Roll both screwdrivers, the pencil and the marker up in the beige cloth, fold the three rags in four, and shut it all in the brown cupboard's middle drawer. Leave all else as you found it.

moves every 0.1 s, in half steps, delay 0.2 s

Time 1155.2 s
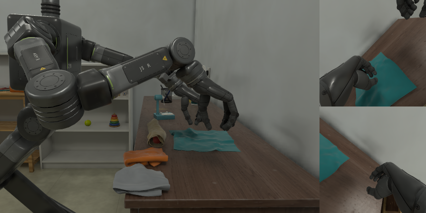C510 R545547426505600504600495508024t515527625i521566626m504567625r488567621l472569609e453524383 L538556482507600500402507516006t515464624i521443625m504442625r488442621l472440609e484513561

R509502562501500502500 L520484557497496505500
R509502562 L518490555
R508504564501500502500 L518492557497498503500
R508502564501500502500 L517494558497496503500
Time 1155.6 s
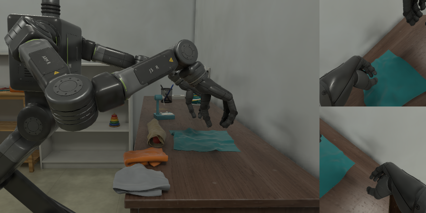C510 R547548436504600504600496508024t515527625i521566626m504567625r488567621l472569609e459526390 L542553491504600498401504514006t515464624i521443625m504442625r488442621l472440609e484512569

R508502564 L517494560
R509502562501500502500 L517494558498496501500
R510504564501500502500e532502539 L518494557499498502500
R509504562501500502500 L518494555497498503500
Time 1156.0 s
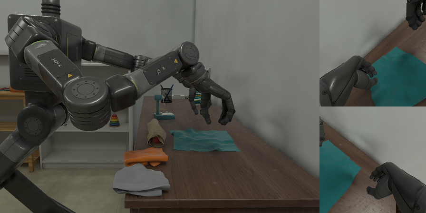C510 R549549448502600505600497508024t515527625i521566626m504567625r488567621l472569609e465528397 L545553502503600497401503512006t515464624i521443625m504442625r488442621l472440609e482512577

R508502556501500502500 L517494553
R506500550 L513494546498496501500
R504500536 L507496533
R500500523 L504496522498498501500
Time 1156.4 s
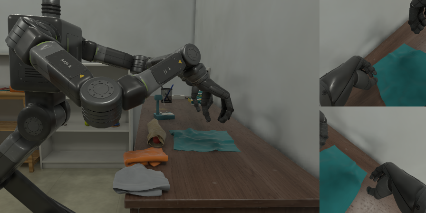C510 R551550459501600505600499508024t515527625i521566626m504567625r488567621l472569609e471528405 L549552512501600495401502510006t515464624i521443625m504442625r488442621l472440609e480512583

R499498511
hold
L498498501
hold
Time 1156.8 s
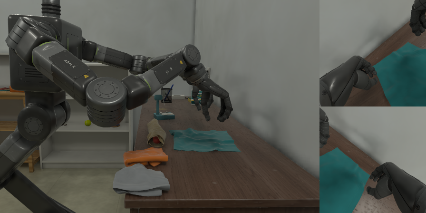C510 R551550462501600505600499508024t515527625i521566626m504567625r488567621l472569609e472529407 L549552515501600494400501509006t515464624i521443625m504442625r488442621l472440609e479512585

hold
hold
hold
L499498502
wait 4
Le507474502
Le510450507
L498496501500500500500e511434509
